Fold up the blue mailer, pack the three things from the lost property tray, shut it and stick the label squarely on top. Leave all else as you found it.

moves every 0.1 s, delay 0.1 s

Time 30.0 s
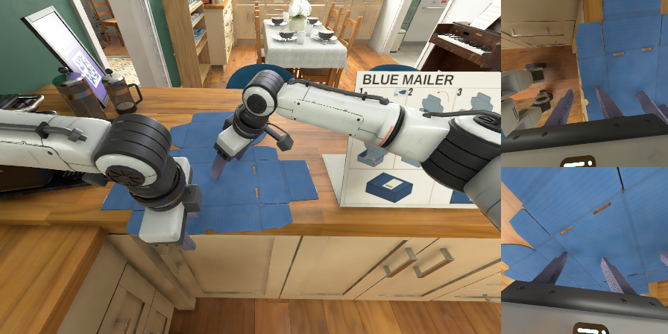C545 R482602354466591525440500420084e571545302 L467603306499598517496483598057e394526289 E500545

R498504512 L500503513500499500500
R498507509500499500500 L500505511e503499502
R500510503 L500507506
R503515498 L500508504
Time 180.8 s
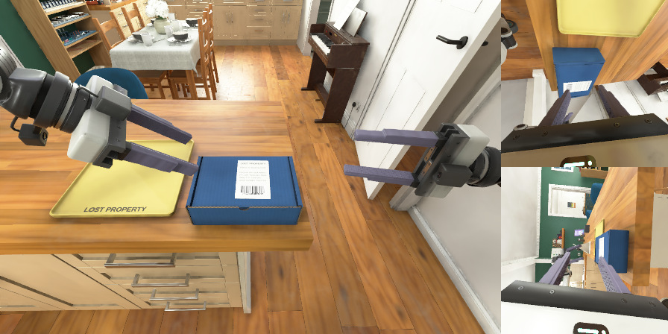C545 R546566326403507525504599490070e620582238 L467566328562572533470483594070e369536262 E500545

L474491503
hold
hold
hold
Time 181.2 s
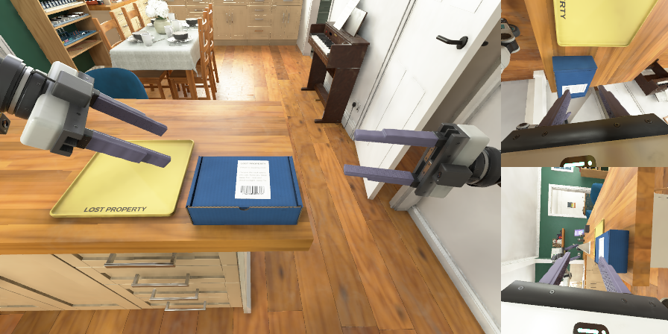C545 R546566326403507525504599490070e620582238 L458563329562572532470483594070e366536255 E500545

L500500500
hold
hold
hold
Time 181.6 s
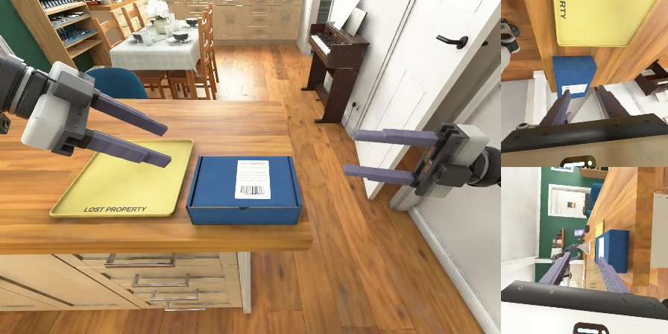C545 R546566326403507525505599490070e620582238 L458563329562572532470483594070e366536255 E500545

hold
hold
hold
hold
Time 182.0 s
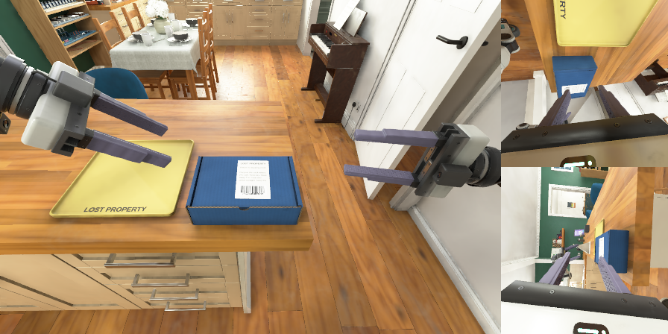C545 R546566326403507525505599490070e620582238 L458563329562572532470483594070e366536255 E500545

done
